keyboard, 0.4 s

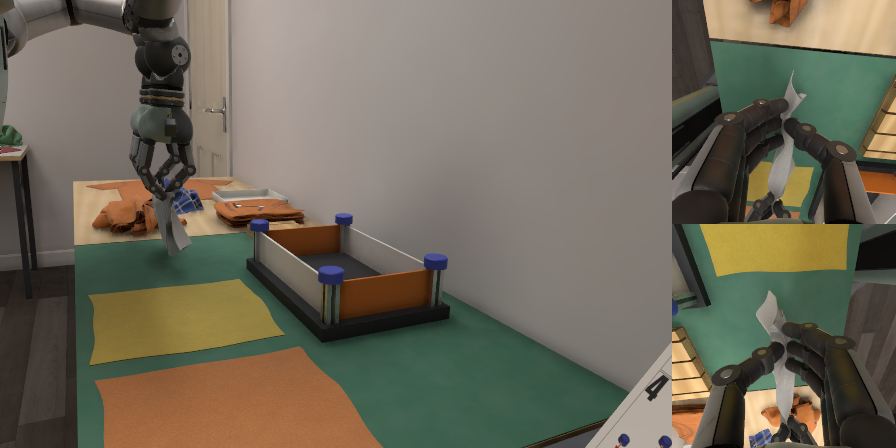R -302 171 936, -5 100 -2, -90 -6 -44, 1, tips 0 -9 143, 23 7 146, 0 10 146, -23 7 145. L -375 171 1093, -5 100 -2, 89 5 45, 0, tips 0 9 143, 23 -5 145, 0 -9 147, -23 -5 145. Base. Camera 330, 1 23 97, 100 -4 0

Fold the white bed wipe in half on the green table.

R> d14 r2 w11 x1 L> d22 r5 w13
